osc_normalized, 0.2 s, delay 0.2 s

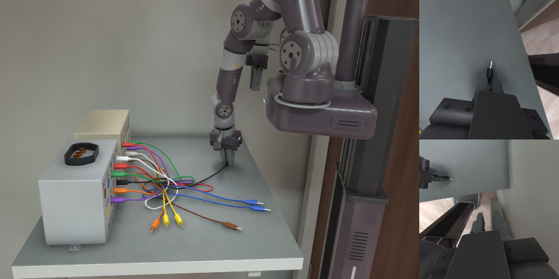R 197 -311 233, 4 2 -100, 30 -96 -1, 25. L 257 -97 16, -9 -31 -95, -95 30 0, 12. Base. Camera 131 1083 524, 15 -93 -34, -98 -17 4

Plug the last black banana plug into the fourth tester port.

[0.003, -0.002, -0.001, 0.000, 0.000, 0.000, 0.47, 0.017, -0.001, 0.122, 0.016, 0.001, 0.000, 1.00, 0.000, 0.000, 0.000]
